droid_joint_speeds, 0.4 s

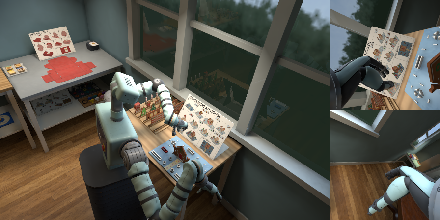R joints 0 61 45 130 155 164 152, 307 -516 278, 0 0 -100, 70 -71 0, 81, tips 13 -10 103, 18 89 104, 3 90 105. L joints 102 25 -82 108 107 -130 140, 428 -19 222, 7 33 -94, -100 5 -6, 21, tips 13 -23 105, 17 -57 106, 3 -56 105. Torso joints 293. Base. Camera -182 -951 1297, 35 68 -64, 91 -42 5

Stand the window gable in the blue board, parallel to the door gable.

[0.00, -0.01, 0.00, 0.00, 0.00, -0.01, 0.00, 0.00, 0.000, 0.000, 0.000, 0.000, 0.000, 0.000, 0.000, 0.000, 0.000, -0.63, 0.89, 0.67, 0.62, -0.57, 0.42, -1.46, 0.74, 0.000, 0.000, 0.000, 0.000, 0.000, 0.000, 0.000, 0.000, 0.000, 0.001, 0.000, 0.000, 0.000]
